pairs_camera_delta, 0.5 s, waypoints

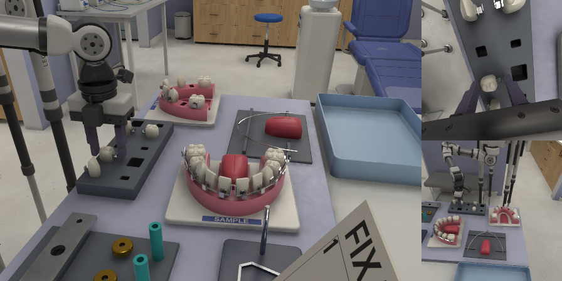R -209 20 694, -1 87 50, 99 9 -14, 47. Base. Camera 414, 1 -87 -49

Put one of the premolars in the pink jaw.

position x=-1 y=+4 z=+3 rotation rx=+0.0 ry=+0.4 rz=+0.2 grip=-16
